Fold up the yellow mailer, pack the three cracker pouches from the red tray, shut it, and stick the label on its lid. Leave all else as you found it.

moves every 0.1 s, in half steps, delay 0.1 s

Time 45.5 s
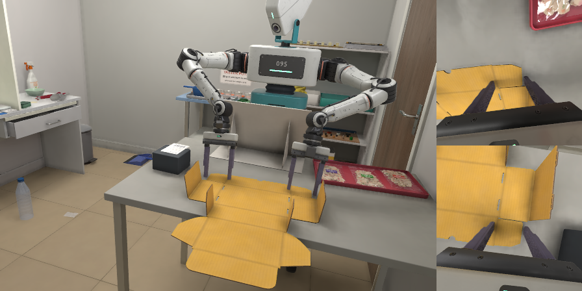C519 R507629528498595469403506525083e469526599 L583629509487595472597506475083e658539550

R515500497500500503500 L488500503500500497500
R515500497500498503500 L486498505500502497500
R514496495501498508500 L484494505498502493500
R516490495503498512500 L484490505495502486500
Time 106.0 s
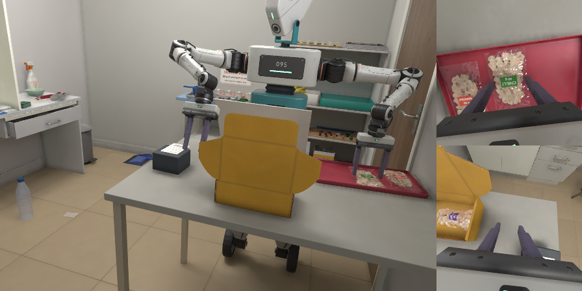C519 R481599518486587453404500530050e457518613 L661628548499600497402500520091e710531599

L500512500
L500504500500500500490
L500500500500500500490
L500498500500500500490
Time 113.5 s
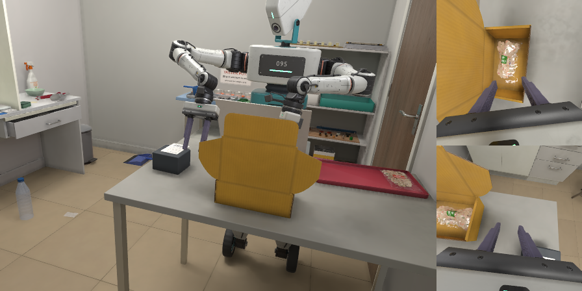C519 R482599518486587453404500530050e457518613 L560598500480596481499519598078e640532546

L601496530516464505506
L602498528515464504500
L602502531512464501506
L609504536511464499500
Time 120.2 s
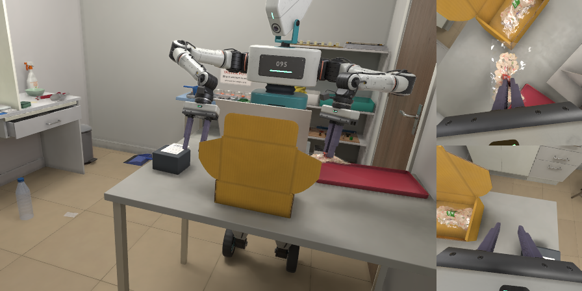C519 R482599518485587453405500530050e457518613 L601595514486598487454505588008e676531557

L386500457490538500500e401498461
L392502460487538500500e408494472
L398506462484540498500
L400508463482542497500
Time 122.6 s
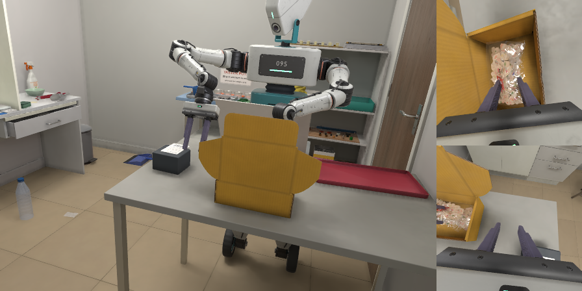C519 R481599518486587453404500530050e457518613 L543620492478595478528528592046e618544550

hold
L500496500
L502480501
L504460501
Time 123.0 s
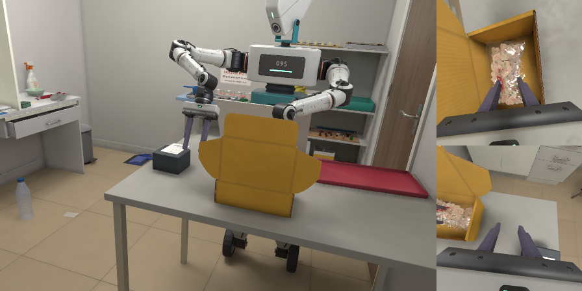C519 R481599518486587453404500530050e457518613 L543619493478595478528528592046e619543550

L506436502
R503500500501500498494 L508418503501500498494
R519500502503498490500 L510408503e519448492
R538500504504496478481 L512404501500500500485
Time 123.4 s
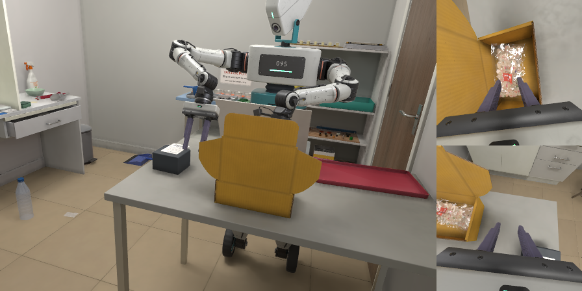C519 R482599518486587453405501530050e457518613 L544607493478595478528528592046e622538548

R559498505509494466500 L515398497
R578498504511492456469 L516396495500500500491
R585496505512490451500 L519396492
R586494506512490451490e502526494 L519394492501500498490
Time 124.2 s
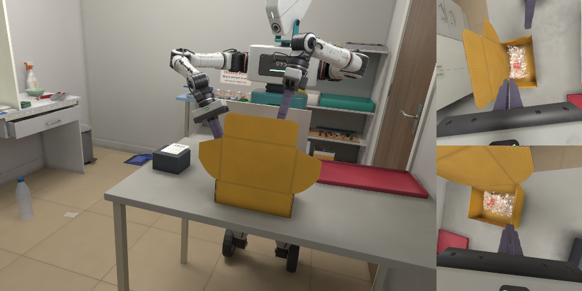C519 R516597520548583470420555523000e459530609 L552558490478595477528528592005e624512549

R570524488503498487500 L497436439482500501500
R559528485 L482472413470498502500e459484514
R545528487501500498500 L478496414472498504500
R532520492 L482504435476498504500
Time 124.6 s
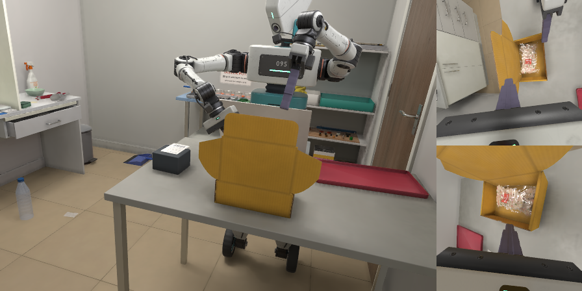C519 R529602518555579472424561523000e463534604 L551547479477591467527539588000e617508551

R515510497 L490506464
R504502498
hold
hold
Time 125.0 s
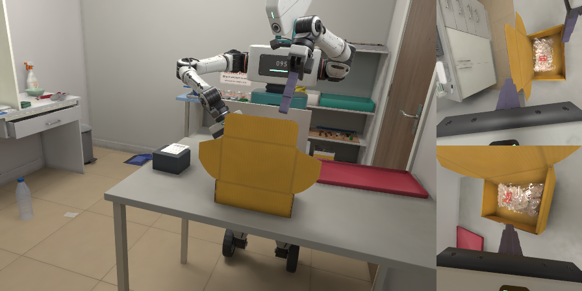C519 R533604516556579473425561523000e466536602 L548547470476587457525548584000e614509552

hold
hold
R500506500 L500506500
R500512500 L500514500
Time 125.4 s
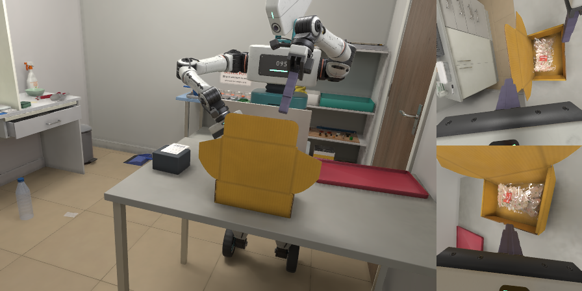C519 R533604516556579473425561523000e466536602 L548547470476587457525548584000e614509552

R500520500 L500522500503500500500
R500524500e503508500 L502526501504500498500
R500522500e503506500 L500522503504500498500
R501514498e503504500 L500516503504500498500
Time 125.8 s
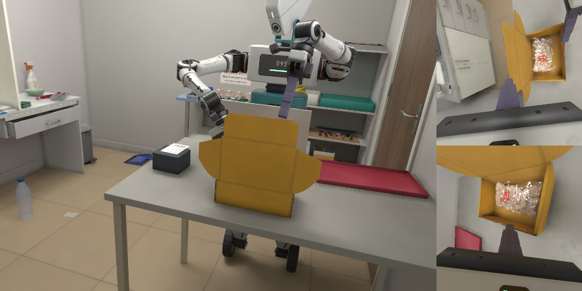C519 R533608516556578472425562523000e466538602 L549552470476588459526547585000e614511552

R502514501 L504514511507500498500
L507516521511500499500
R502514501 L511518531515500497500
L514520541519500495500
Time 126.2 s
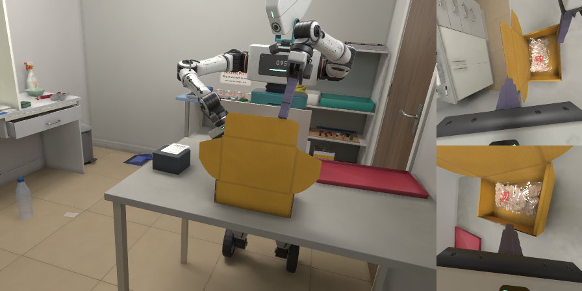C519 R533609516556578472425562523000e467538602 L549552473477589462526544586000e615511551

L514524544516500495500
L513528543511500496500
L514532541
L512536540507500498500e547512491
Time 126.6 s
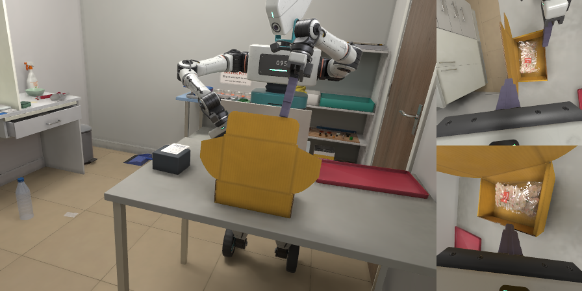C519 R533609516556578472425562523000e467538602 L552554483480593469527536590000e623512549

L514548544
L514558544
L512572537
L509576527
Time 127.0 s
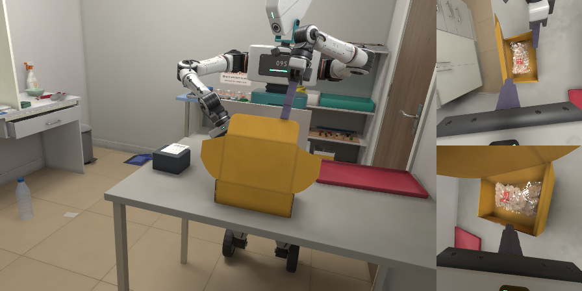C519 R533609516556578472425562523000e466538602 L555559492480593470527534590000e632514548

L507576518
L502574504
L496566482502500501500
L491558465499500502500
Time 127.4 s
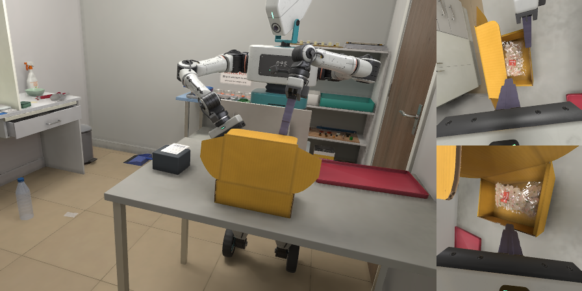C519 R533609516556578472425562523000e466538602 L556575496481594471527533590000e637523546

L489542461496500502500e487516500
L492524468494500501500e487506500
L497498488e499496502
R502510501 L504476508500500500510e512488501
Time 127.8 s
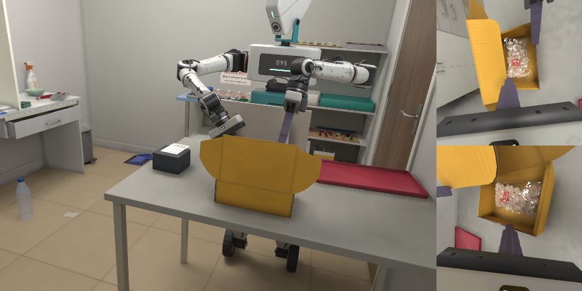C519 R533609516556578472425562523000e466538602 L554582490479593469527536589000e634525546

R498498503 L509448517500500500507e514472501
R489480504502502501510 L513430515500500500511e518464503
R470458502504512498506 L518416503
R453442499506524495509 L525414494500500500512
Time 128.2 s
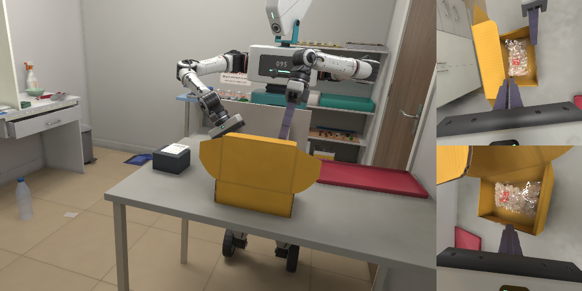C519 R531606517555578472425562525000e464535604 L557570492479592468527537589010e638518547

R440446496512538494500e470456530 L547434488
R431454495515546494510 L572458482500500500530e555486507
R429458493513548493500 L590482476e569496508
R429460490513550493506 L589496470499500502509e567504509
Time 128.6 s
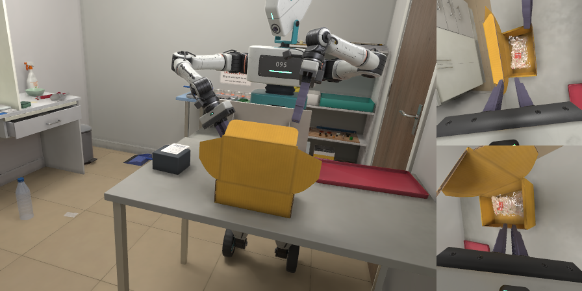C519 R518594516549579463439562550012e458526611 L569557489479592468527537589034e647514548

R428464492516550492500 L566522457499502507500e551522506
R430460489515548494508 L541538441500506513505
R438460482515548494500 L523552432501508516500
R448462472513550493508 L508556431498508519500
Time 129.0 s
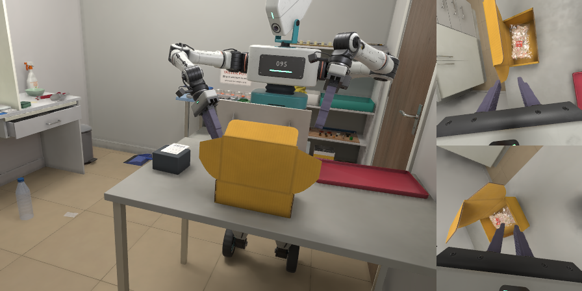C519 R504587514540580456463558572026e455520615 L581561481473591469527538588048e654518549

R459464461513550493500 L500548442498506516500
R468464450515550494511 L500534457499504512500
R474462442516550492500 L499516479
R478464443513548493505 L499506494499500502503
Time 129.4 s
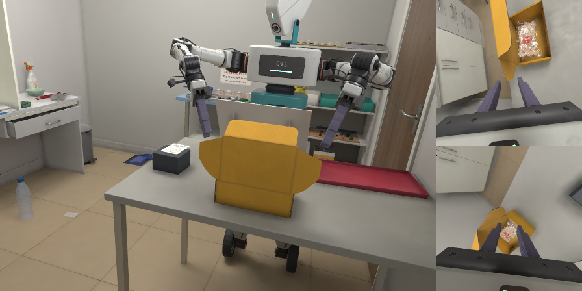C519 R494578506527583452496551586045e459514611 L582571468461587470527541587048e652526548

R484472455511540496500
R489478466507528498500 L500500500
R493488482504514498500
hold
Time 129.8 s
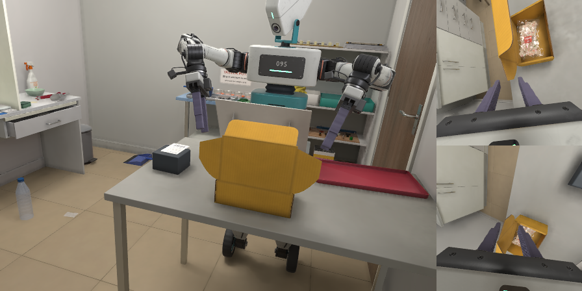C519 R491572496516587453524543587050e468510602 L582571467461587470526542587051e652526548

hold
hold
hold
hold
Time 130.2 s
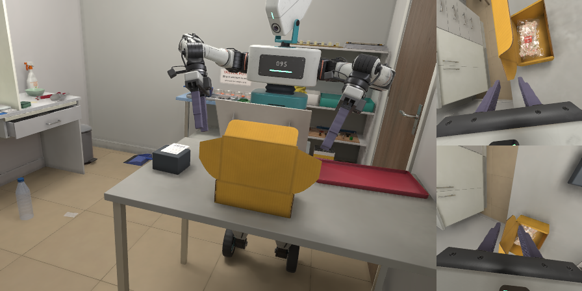C519 R490571496516587453526542587050e469510601 L582571467461587470526542587051e652526548

R500508490500502500500 L495508494500498500500
R500520480 L488520486
R505534474500502500500e522514479 L483536482
R508544471e524522476 L479544481
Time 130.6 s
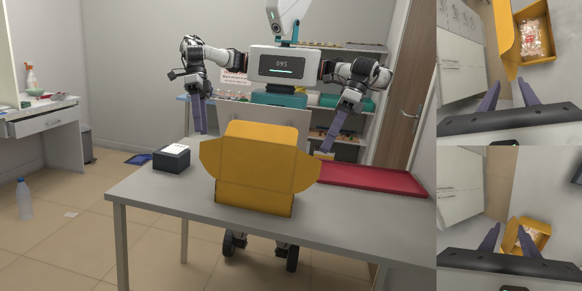C519 R491575492515587453527542587050e472513598 L580576465461587470526542587051e648528547

R508550471e527528475 L479548481
R508548476 L481548485
R508530493503500500500 L491530498503498500500
R507510511507500498460 L501510516507498498460
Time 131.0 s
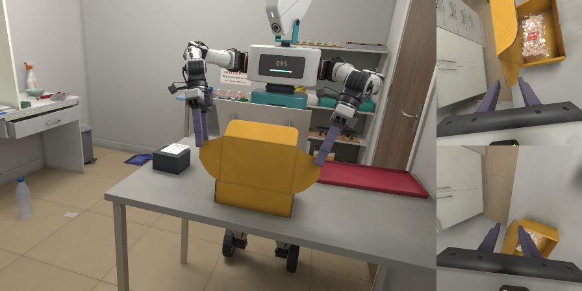C519 R493585487516588454527541587050e477518593 L576585462461587470525541588051e641531547

R506502522510500497460 L506500522510500497460
R504502524511500496460 L507500521511500496460
R504502518508500496500 L505502516510500497461
R503502512507500498471 L503504512507500498500
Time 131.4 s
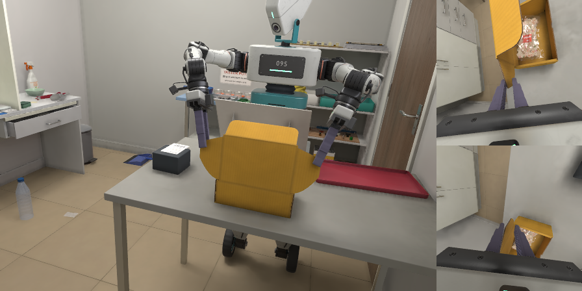C519 R494585492518590460528534590010e476518594 L577585467463590477526534590011e641531546

L502502507
hold
R502500501
hold
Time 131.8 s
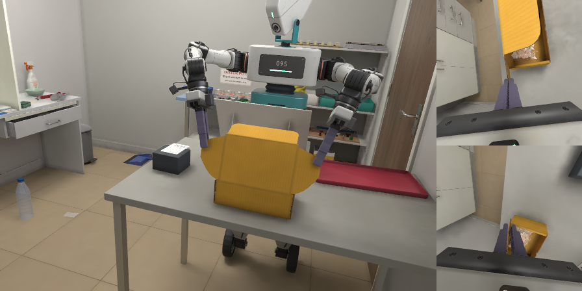C519 R494585493518591462528532590003e477518593 L578585468464591478526532591002e641530546

hold
hold
hold
hold
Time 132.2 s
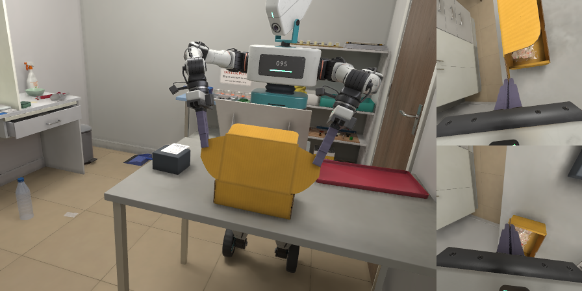C519 R494585493518591462528532590002e477518593 L578585468464591478526532591002e641530546

hold
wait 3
R502506504501508498500 L501506506503494502500
R504510508504516495500 L501510511508486503500
R508510516505528491500 L501512518511474506500
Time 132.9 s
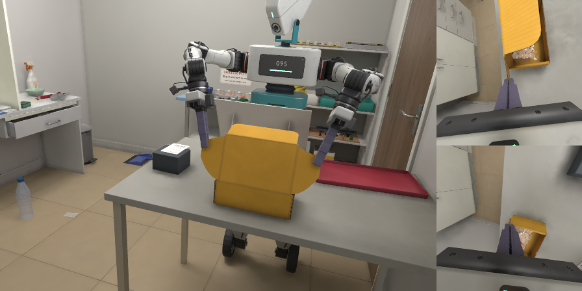C519 R494586494518591462532531589002e477518593 L578586468464591478523531592002e641531546

R511508519507538488500 L500510523511462509500
R514508521508542486500e489482511 L499510527513456510500e540504503
R516508522507544485500e490474513 L499510527514456508500e531498506
R520508520505546486500 L496510528513456510500e531498506
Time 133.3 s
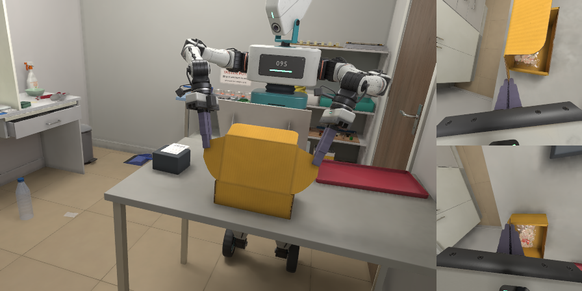C519 R497587498515590459562523575002e472513598 L578587473465590474489523597002e650532548

R521508519503546487500 L492510527510456510500e528502506
R522510517501546488500 L492510527507454511500e524508506
R522508514501544488500 L489510527507454511500e516508505
R523508513501544488500e507484498 L487510523507456511500e508500503
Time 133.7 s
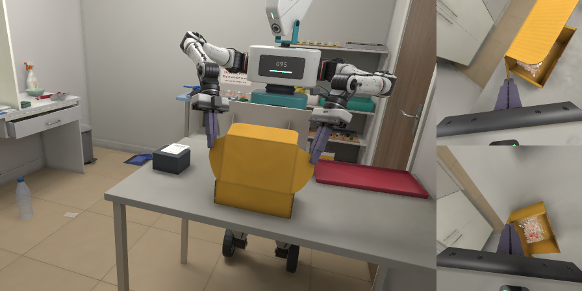C519 R501588501508588454586517548002e472506600 L577588478469588466454518587002e656532549

R524508511501546488500e509496495 L486510522507456511500
R525508510501546488500e512500491 L484508521505454509500
R525506507501544488500e514502488 L482508519505454509500
R525506507500544487500e523494483 L481508518506456512500
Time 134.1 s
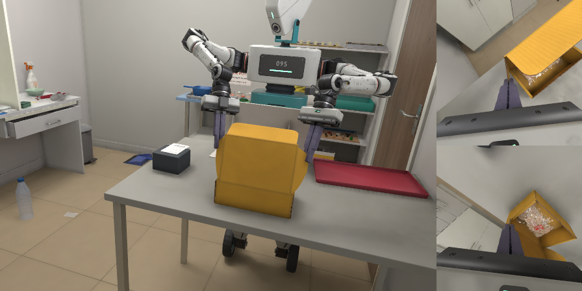C519 R505589503499587451598511519002e473505599 L574589482474587459429512570002e656532549

R525508504499544489500e529490482 L479510517503454512500
R525508504496544489500e522506482 L479510517503454512500
R526508502494544488500e519514482 L478510516500454513500
R524510501493544489500 L479512514497456513500
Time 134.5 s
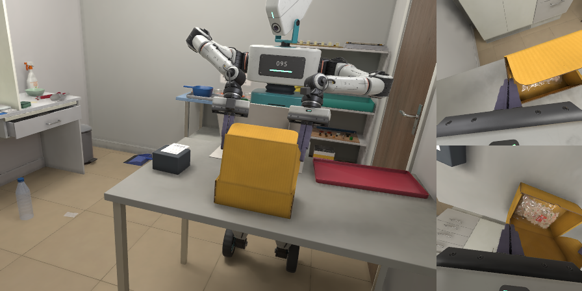C519 R511590503488585448598503481002e479505595 L569590486483585450407503537002e650534548

R522514504489538491500 L483514515493462515500
R513522513481524498500e505516491 L492522517485476513500
R507528521474508505500e486528499 L502530520474492510500
R503532522473498509500e482534501 L509532517469502507500
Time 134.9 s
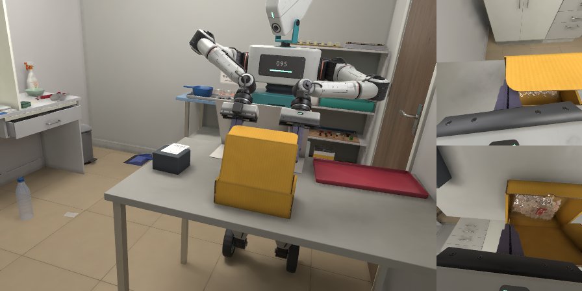C519 R515594505478575438593497463002e481508593 L567593490484576436402496520002e651539548

R501530518474492510500e482542501 L512532514469506504500
R499524514480492510500e480542502 L511526511476506502500
R499516512487494507500e485534503 L508518509482506501500
R499508507
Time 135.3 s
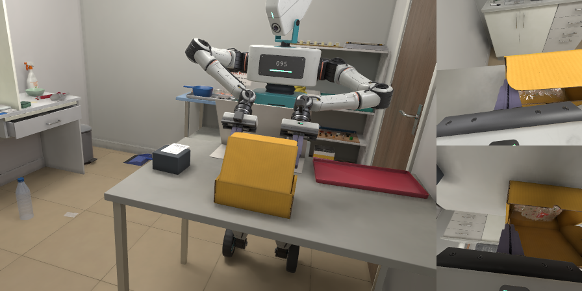C519 R515599509476561424595498469002e477517593 L569598493478561424403498526002e657545551

R502502501498500499500 L502504501
hold
R500500500501500498500
hold
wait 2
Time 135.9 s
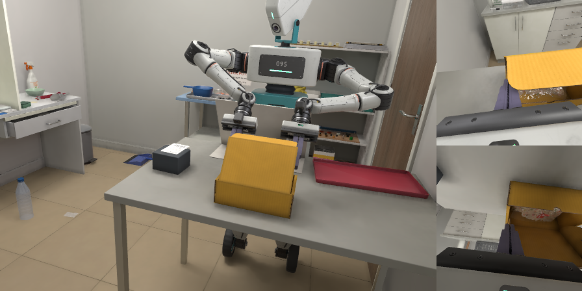C519 R515599509476560424595498469002e477517593 L569599493478561424403498526002e657545551

hold
R502500501501500498520
R501496506501500498517
R504486518
R505476529501500498510
R498466539
R480470542501500498486
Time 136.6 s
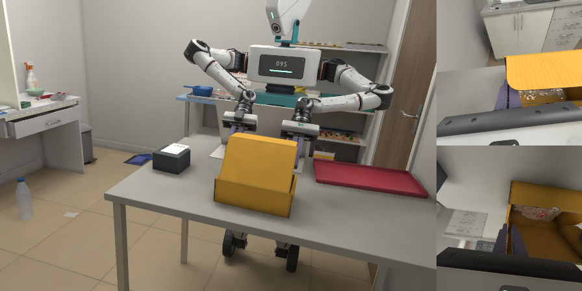C519 R516596512476561424595499469022e476515594 L569599493478561424404498526002e658545551

R461472515509498492500e460466542
R446470481518498486494
R450464454526496482500
R465458437530494478500
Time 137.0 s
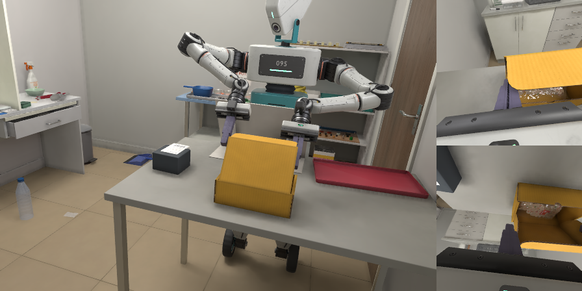C519 R506589515481569430595495470000e467506604 L569599493478560423403498526002e657545551

R475450428531496476500e509494495
R487452429532496475500e520518475
R527470442529492469500e535528459
R568484454521492466500e548532448
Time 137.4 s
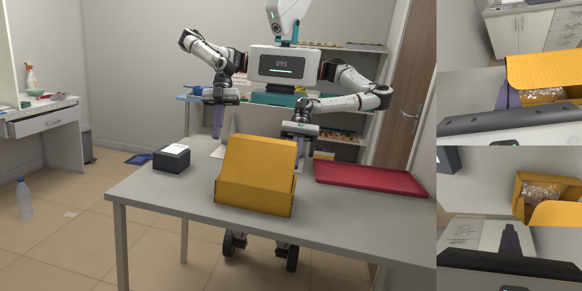C519 R502578499499585448594483470000e472508600 L569599493478560423403498526002e657545551

R590500469516492469500e550532452
R592508480512494474500e546530460
R576516496509496485500e535518474
R556518506506498492500 L501502498500500500520
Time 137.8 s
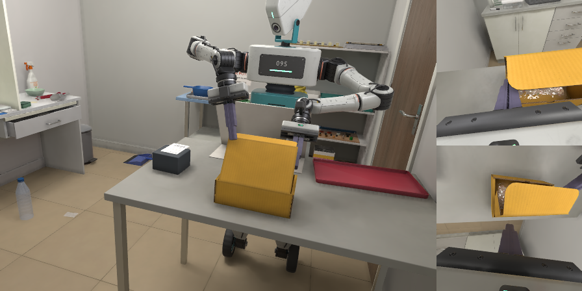C519 R521578493520589459590467472000e482514591 L569599493478560423403498526002e657545551

R539514508504498498500 L500500500
R528512506503498500500 L502498504500498500517
R515508504 L506488515
R506504502501500498500 L512476527500500500496
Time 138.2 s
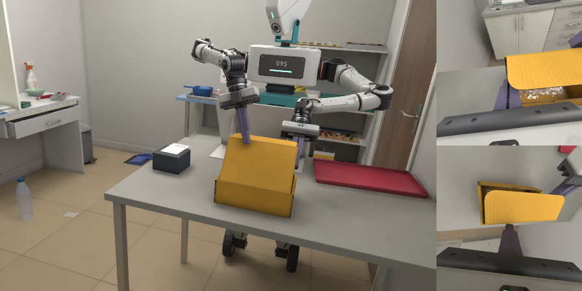C519 R529581495522590462590466472000e484515589 L569599494479560423403498525022e658545551

L528468529
L543468526504500498485
L548466520516502495500e545458510
R502504501 L546458516531502489495
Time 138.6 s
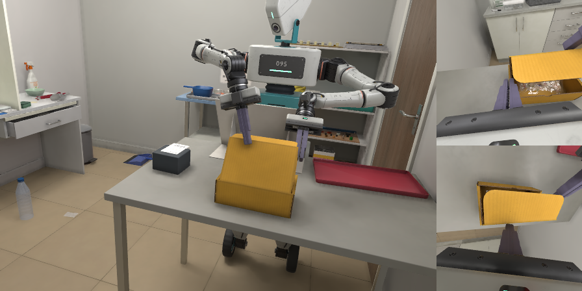C519 R529581495523590462590466472000e484515589 L575593499479561424403498526004e664542553

R505512496 L531448522544504486500
R509522492 L510446533548506484500
R513532487 L475464539537504488500
R515540481 L444486540523502493500
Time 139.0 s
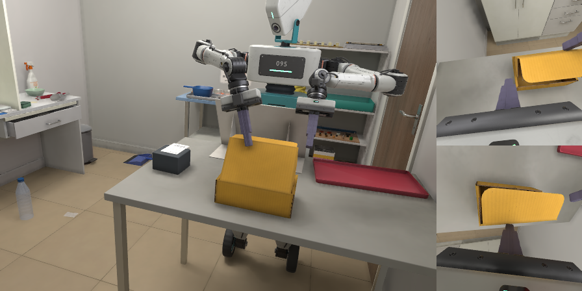C519 R531584494523590462590466472000e486517588 L581581505484584448404500529000e664528551

R514544475 L426506536e424490477
R512544471 L421518530497500500500e428500479
R512544471 L428526520e435510485
R510542470 L439532513496500502500
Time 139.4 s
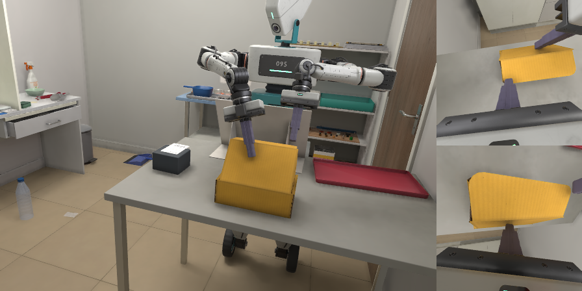C519 R533592489523590462590466472000e494524584 L565583513486587452404500529000e649528547

R508534473 L449534504495500504500
R506526482 L458534498492500504500
R505518491 L469536494481500505500
R504512498 L480538490471502508500
